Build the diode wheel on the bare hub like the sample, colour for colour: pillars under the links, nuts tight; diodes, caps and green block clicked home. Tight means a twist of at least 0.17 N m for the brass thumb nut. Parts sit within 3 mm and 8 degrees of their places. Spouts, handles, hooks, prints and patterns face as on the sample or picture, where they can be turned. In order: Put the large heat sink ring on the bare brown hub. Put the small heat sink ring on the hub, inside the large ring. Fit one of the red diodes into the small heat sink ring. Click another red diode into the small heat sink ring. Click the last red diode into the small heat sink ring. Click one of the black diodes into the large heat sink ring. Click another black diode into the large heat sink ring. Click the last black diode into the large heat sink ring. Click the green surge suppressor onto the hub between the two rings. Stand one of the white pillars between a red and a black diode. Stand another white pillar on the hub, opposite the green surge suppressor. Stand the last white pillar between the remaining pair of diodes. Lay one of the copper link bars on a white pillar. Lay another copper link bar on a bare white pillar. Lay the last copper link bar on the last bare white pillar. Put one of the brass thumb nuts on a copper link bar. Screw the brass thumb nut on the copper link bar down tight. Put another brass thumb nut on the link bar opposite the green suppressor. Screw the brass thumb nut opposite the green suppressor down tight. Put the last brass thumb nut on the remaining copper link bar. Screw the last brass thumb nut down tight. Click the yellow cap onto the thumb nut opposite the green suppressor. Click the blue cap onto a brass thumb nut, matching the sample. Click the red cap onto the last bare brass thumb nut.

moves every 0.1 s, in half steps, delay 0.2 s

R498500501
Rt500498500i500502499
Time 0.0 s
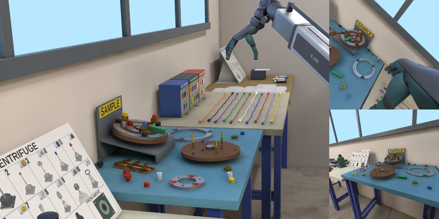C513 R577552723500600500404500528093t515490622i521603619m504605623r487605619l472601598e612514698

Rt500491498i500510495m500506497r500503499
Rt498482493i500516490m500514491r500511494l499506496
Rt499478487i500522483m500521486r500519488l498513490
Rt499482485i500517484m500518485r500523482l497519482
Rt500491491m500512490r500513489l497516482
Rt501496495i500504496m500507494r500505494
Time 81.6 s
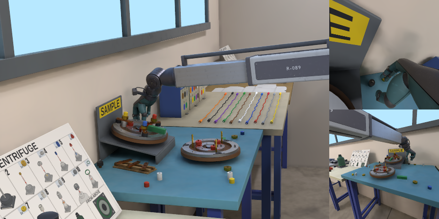C513 R469616712490599495458501591032t515524622i523571623m507571623r492531578l482532570e511563678

R489518499
R497512499500502500500
R499506498
hold
hold
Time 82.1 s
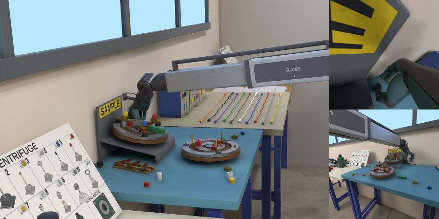C513 R464620712490599496468501595032t515524622i523571623m507571623r492531578l482532570e503568676

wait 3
R499506503
R499512503502500499500
R501518502
R500522500
R500520500
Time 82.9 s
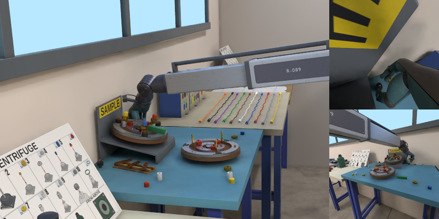C513 R464621712490599496468500595032t515524622i523571623m507571623r492531578l482532570e503569676

R500516500
R500512500
R500508500
hold
hold
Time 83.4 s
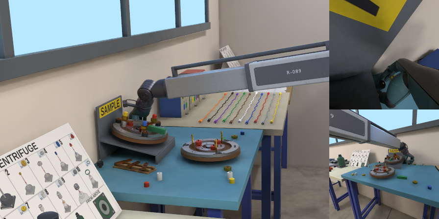C513 R464626712490599497468500595032t515524622i523571623m507571623r492531578l482532570e503573676

hold
Rt500503500i500494499m500497500
Rt500505500i500493500m500496500
Rm500496500
Rt500504500i500496500m500496500
Rt500504500i500494499m500496500
Rt500504500i500494499m500496500
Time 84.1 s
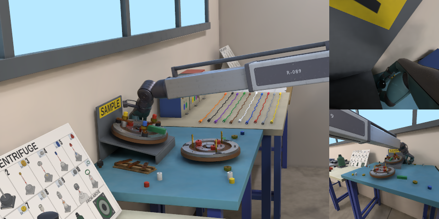C513 R464627712490599497468500595023t515528622i524565623m507568622r492531578l482532570e503574676

Rt500499500i500499500m500496500
Rm500496500
Rm500496500
Rt500503500i500499500m499500500
Rt501510498i499496499m499498499r500499498l501500499
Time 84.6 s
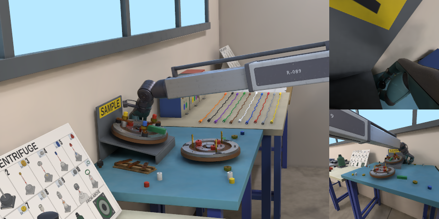C513 R464626712490599497468500595019t515528622i524562623m507562623r492531578l482532570e503574676

Rt501513496i499494498m500497498r500499496l501499496
R499498503t501510497i499495499m500496498l502499496
R499492503t501510497i499494499m500495498r500499496l502499496
R502484499t501511496i499492498m500494497r500499496l502500496
R506476498500496500500r500499496l501499496
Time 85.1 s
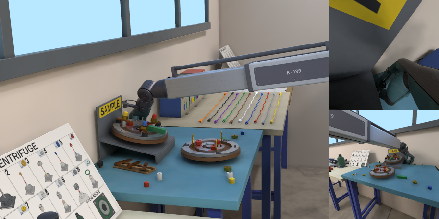C513 R464627712490599497468500595016t515531622i524561622m506562623r492531576l482531568e503573676

R520468496500490500500t501512496r500499496l501499496
R537462492500482500500t501513496r500499496l500499496
R558462483500470500500r500499496
R577468477500458500500r500499496l500501498
R590476467500446500500t501515495i498492498m499494498r500499496
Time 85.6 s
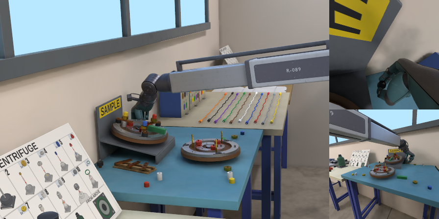C513 R468619711490599496461500592015t515530622i524560622m507561622r492529570l484530561e509567675

R598482451499438498500t501517495m499493498r500500496l501501499
R597490437497432499500t502517494i498491497m500492497l500501499
R592496426497428499500
R582498417497426499500i499490497r499501498
R568500406497426499500
